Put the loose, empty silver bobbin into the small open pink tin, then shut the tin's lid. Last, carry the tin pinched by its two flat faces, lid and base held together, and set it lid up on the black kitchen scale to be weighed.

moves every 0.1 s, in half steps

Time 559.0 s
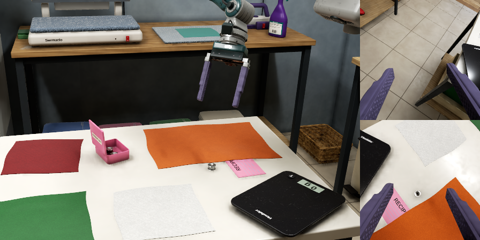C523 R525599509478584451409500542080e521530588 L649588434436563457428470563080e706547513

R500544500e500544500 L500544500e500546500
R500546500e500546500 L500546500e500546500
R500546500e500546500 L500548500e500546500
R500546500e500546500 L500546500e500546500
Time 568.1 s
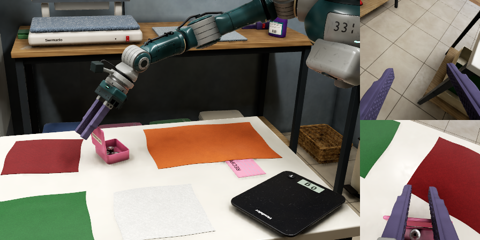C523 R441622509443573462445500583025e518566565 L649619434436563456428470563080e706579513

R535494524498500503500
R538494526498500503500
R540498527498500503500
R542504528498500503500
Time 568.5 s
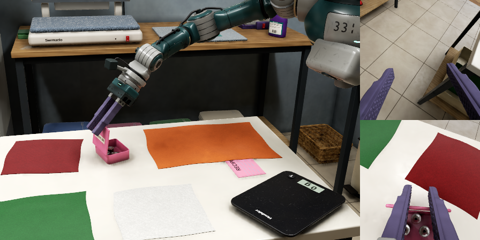C523 R448621514441571461445500583025e518565577 L649619434436563457428470563080e706579513

R543512529497500505500
R543518529497500505500
R541528525495500504500
R536534522496500502500
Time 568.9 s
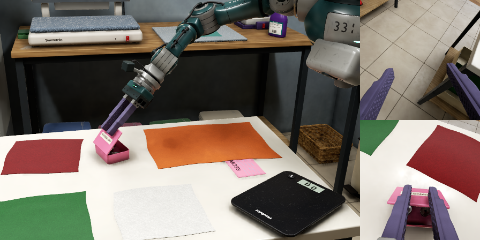C523 R455623518439569460445499583025e520561586 L649619434436563457428470563080e706579513

R527536517
R519534511499500502500
R510528506
R505522503
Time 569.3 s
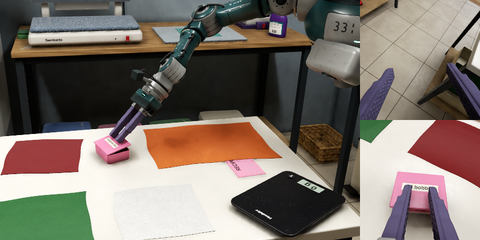C523 R460630521438567459444500583025e521564588 L649619434436563456428470563080e706579513

R501516503
R500512500
hold
hold
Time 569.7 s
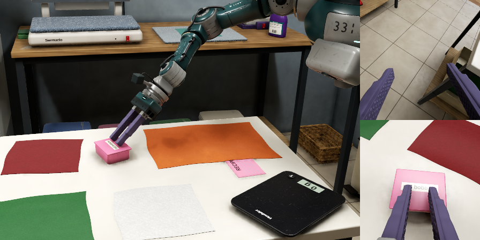C523 R460632521438566459445500583025e522565588 L649619434436563456428470563080e706579513

R503506502
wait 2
R502498501
R498490499
R485488491
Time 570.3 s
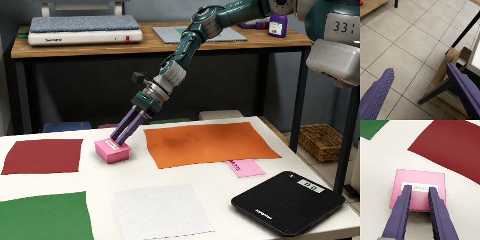C523 R460631521438567459445500583025e522564588 L649619434436563456428470563080e706579513

R468490480
R450496467
R439496458
R441498459
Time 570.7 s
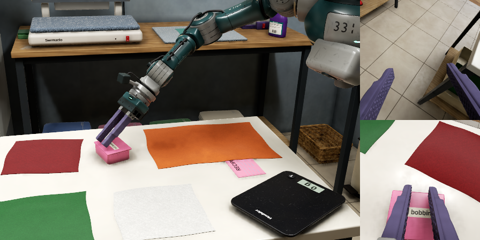C523 R450630515438567459445500583025e520567581 L649619434436563456428470563080e706579513

R453500466
R470512480
R486522492
R500528500
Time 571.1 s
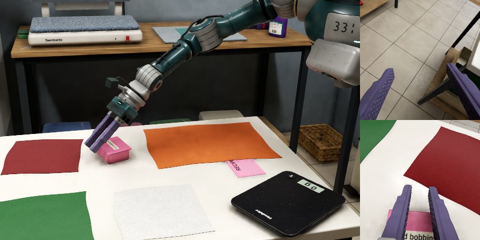C523 R445633511438567459445500583025e520570571 L649619434436563456428470563080e706579513

R507526507
R518518513
R528508519
R542502530
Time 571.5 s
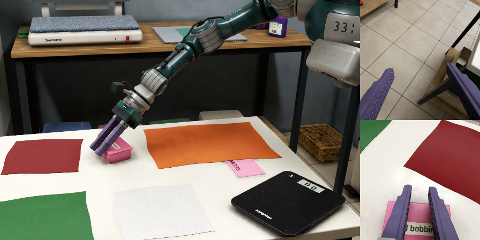C523 R449635514438567459445500583025e521572573 L649619434436563456428470563080e706579513

R554502538
R554502535
R545498530e510490548
R526486516
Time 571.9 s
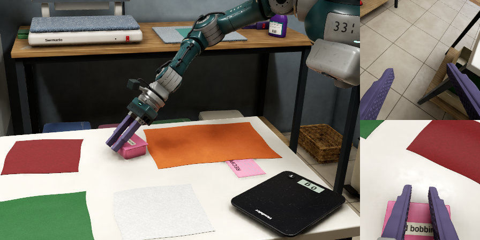C523 R458635520438567459445500583025e523569585 L649619434436563457428470563080e706579513

R510474506
R497468498
R497474498500502500540
R500484500499510497540
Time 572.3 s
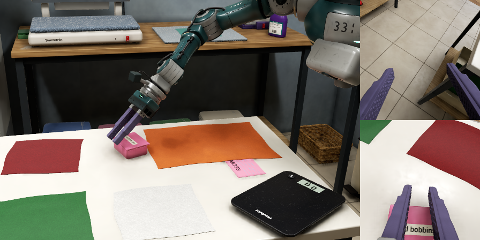C523 R458630520438567460445500584025e522566587 L649619434436563457428470563080e706579513

R503490502498522492540
R507492504496542484540
R512492507496558479540
R518492509496568476540
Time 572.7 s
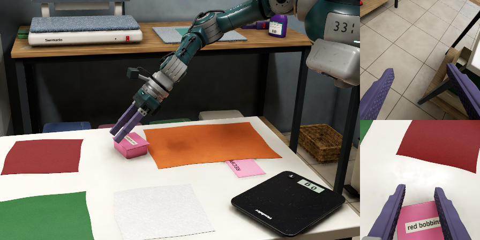C523 R460628521436573477472506596048e522568584 L649619434436563456428470563080e706579513

R520490510496570476536
R522490511496574476500
R520490512496574476500
R524490510496574476500
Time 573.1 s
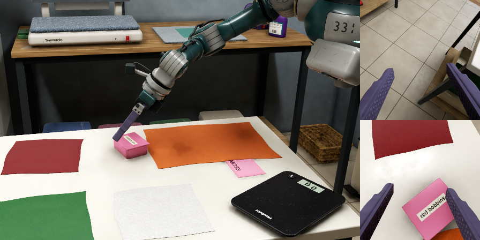C523 R464626523444582503521511597079e522574573 L649619434436563456428470563080e706579513

R524490510495572474500
R525494508497570475500
R525500508497572475500
R525512506497566477500
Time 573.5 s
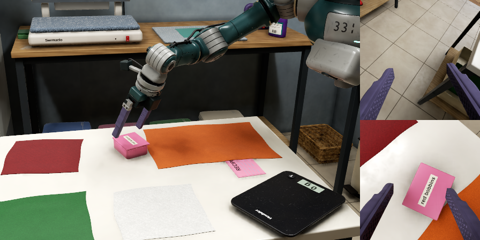C523 R468625525462590521560507580079e522574558 L649619434436563456428470563080e706579513

R524524503495560481500
R518526501497544486500
R511522502498528492500
R506512501499514495500
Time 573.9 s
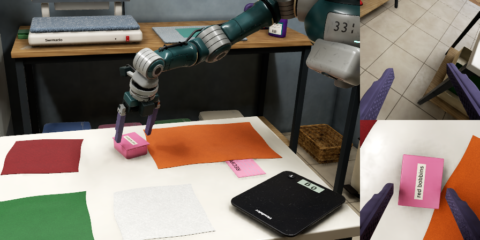C523 R471630525480594528583500556079e523570547 L649619434436563456428470563080e706579513

hold
hold
hold
R498510499502498501500
R497520501
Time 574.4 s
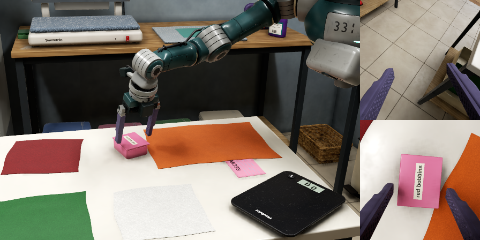C523 R472630525481594528583500555079e523570546 L649619434436563456428470563080e706579513

R498532499500498500500
R499536502
R500532500
R500524500500500500484
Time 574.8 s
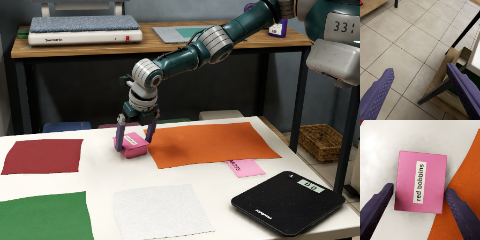C523 R472637525481594529583500556079e524570544 L649619434436563456428470563080e706579513

R500514500
hold
hold
hold
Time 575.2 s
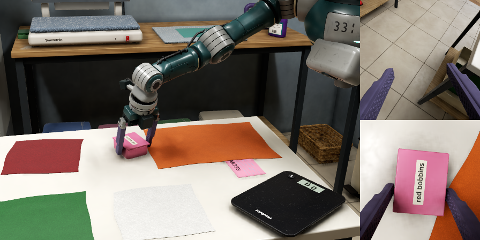C523 R471639525481594529583500556073e525570543 L649619434436563456428470563080e706579513

hold
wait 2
R500498500500500500493
R498498499497502498504
R498496499489508495500
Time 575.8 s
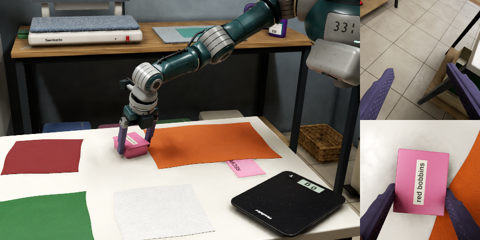C523 R472639526481594529583500556069e525570543 L649619434436563456428470563080e706579513

R497490498478516489500
R497486501470522484500
R496482500463528480500
R496482500460530481500
